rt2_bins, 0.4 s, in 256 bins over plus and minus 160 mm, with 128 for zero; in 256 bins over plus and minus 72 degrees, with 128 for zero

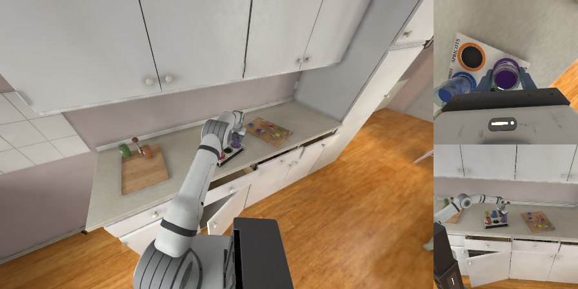R -170 -745 89, -7 -24 -97, -96 29 0, 56. Base. Head -87 41. Camera -73 65 742, 4 -75 -66, -100 -5 0

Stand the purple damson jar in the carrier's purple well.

0 128 128 122 128 128 128 145 128 128 128 128 128
